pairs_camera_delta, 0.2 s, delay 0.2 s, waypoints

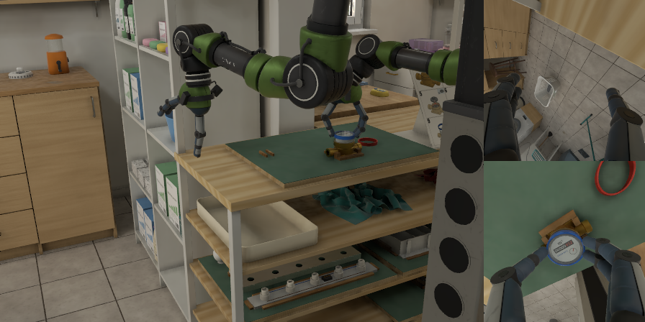R 292 -84 1450, 3 94 34, 100 -2 -4, 52, tips 0 -34 145, 12 35 146, -12 35 146. L -153 -77 1270, -39 66 65, 60 71 -37, 126, tips 0 75 145, 12 -74 147, -12 -74 147. Base. Camera 1360, -3 -94 -34

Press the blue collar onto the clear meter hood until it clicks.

R: position x=+1 y=+12 z=+4 rotation rx=-0.3 ry=+0.4 rz=+0.2 grip=-14 thumb thumb_x=+0 thumb_y=+17 thumb_z=-4 index index_x=+0 index_y=-12 index_z=-2 middle middle_x=+0 middle_y=-16 middle_z=-3 | L: position x=+0 y=+0 z=+0 rotation rx=-0.5 ry=+0.4 rz=+0.1 | base forward=+0 left=+0 turn_left=+0.0
